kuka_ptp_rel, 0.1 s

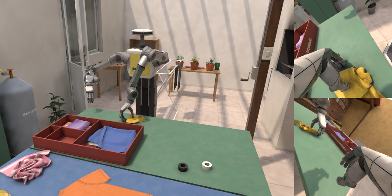R joints 2 66 -23 127 45 -38 18, 538 -330 902, 22 14 -97, 82 52 26, 40, tips 14 23 134, 25 79 135, 7 79 136, -11 79 131. L joints 107 19 -141 93 142 -7 -24, 606 66 829, -11 30 -95, -32 89 32, 57, tips 13 -14 134, 25 -87 135, 7 -88 135, -11 -88 131. Torso joints 758. Base. Camera 2098 689 1595, -90 -28 -34, -30 95 2

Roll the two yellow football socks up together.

R: GRIP(39.9)
L: PTP_REL {A1 -0.21, A2 0.49, A3 0.11, A4 0.37, A5 -0.18, A6 0.79, A7 -0.31}
L: GRIP(54.4)
L: SET_thumb({thumb_x -0.3, thumb_y -4.3, thumb_z -0.5})
L: SET_index({index_x 0.0, index_y 2.7, index_z 0.0})
L: SET_ring({ring_x 0.0, ring_y 2.6, ring_z 0.0})
